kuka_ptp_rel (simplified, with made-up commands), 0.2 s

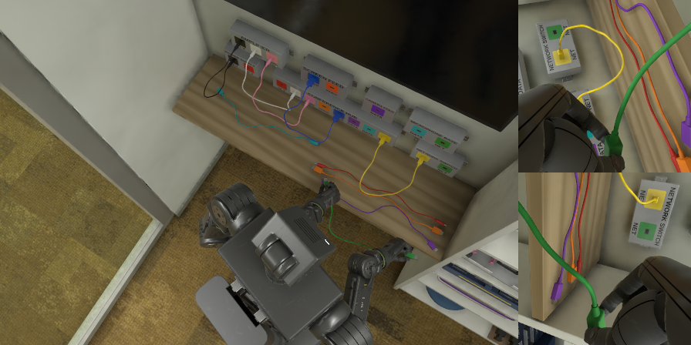R joints -11 16 -33 122 -44 -66 -9, 422 -169 971, 44 -69 -58, 85 53 1, 4, tips 13 28 105, 13 51 106, 5 38 55, -8 36 49, -18 35 44. L joints -20 14 -33 127 -50 -63 -9, 381 168 971, 44 70 -57, -85 53 0, 4, tips 13 -28 104, 13 -51 106, 5 -37 55, -8 -35 49, -18 -34 44. Torso joints 878. Base. Camera -22 -137 2504, 16 30 -94, 77 -63 -7

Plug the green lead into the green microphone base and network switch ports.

R: PTP_REL {A1 1.09, A2 1.50, A3 0.25, A4 0.45, A5 3.17, A6 1.12, A7 -1.69}
R: GRIP(0.0)
R: SET_thumb({thumb_x -1.3, thumb_y -0.3, thumb_z 0.2})
L: PTP_REL {A1 1.08, A2 -0.30, A3 -1.15, A4 -0.55, A5 0.72, A6 0.47, A7 -1.19}
L: GRIP(0.0)
